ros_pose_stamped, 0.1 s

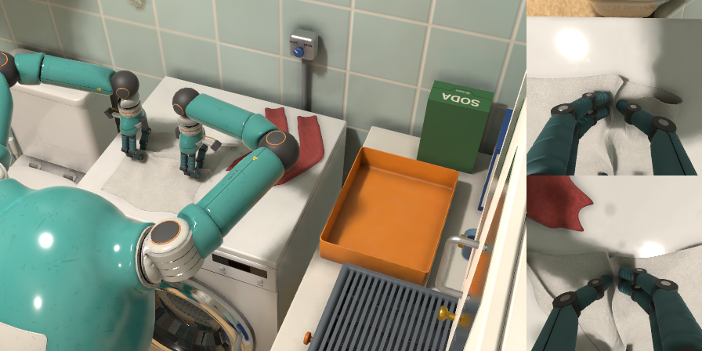R 492 -61 867, 1 0 -100, -100 4 -1, 7, tips 0 -11 145, 12 14 146, -12 12 146. L 499 118 867, 1 0 -100, 100 -5 1, 7, tips 0 11 145, 12 -14 146, -12 -13 146. Base. Camera -609 -747 2181, 63 28 -72, 38 -92 -3
right_pose: {position: {x: 0.4920, y: -0.0611, z: 0.8670}, orientation: {x: -0.694, y: 0.720, z: -0.004, w: 0.002}}
right_gripper: {position: 0.0073}
right_thumb: {thumb_x: 0.0000, thumb_y: -0.0112, thumb_z: 0.1452}
right_index: {index_x: 0.0115, index_y: 0.0141, index_z: 0.1458}
right_middle: {middle_x: -0.0115, middle_y: 0.0123, middle_z: 0.1462}
left_pose: {position: {x: 0.4987, y: 0.1180, z: 0.8669}, orientation: {x: 0.724, y: 0.689, z: 0.002, w: 0.005}}
left_gripper: {position: 0.0075}
left_thumb: {thumb_x: 0.0000, thumb_y: 0.0113, thumb_z: 0.1449}
left_index: {index_x: 0.0115, index_y: -0.0137, index_z: 0.1458}
left_middle: {middle_x: -0.0115, middle_y: -0.0130, middle_z: 0.1461}
base: {forward: 0.0000, left: 0.0000, turn_left: 0.000}

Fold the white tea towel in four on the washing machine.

right_pose: {position: {x: 0.4921, y: -0.0618, z: 0.8633}, orientation: {x: -0.695, y: 0.719, z: -0.003, w: 0.000}}
right_gripper: {position: 0.0006}
right_thumb: {thumb_x: 0.0000, thumb_y: -0.0072, thumb_z: 0.1456}
right_index: {index_x: 0.0115, index_y: 0.0120, index_z: 0.1459}
right_middle: {middle_x: -0.0115, middle_y: 0.0083, middle_z: 0.1467}
left_pose: {position: {x: 0.4984, y: 0.1190, z: 0.8622}, orientation: {x: 0.724, y: 0.690, z: 0.001, w: 0.002}}
left_gripper: {position: 0.0011}
left_thumb: {thumb_x: 0.0000, thumb_y: 0.0085, thumb_z: 0.1455}
left_index: {index_x: 0.0115, index_y: -0.0108, index_z: 0.1468}
left_middle: {middle_x: -0.0115, middle_y: -0.0091, middle_z: 0.1471}
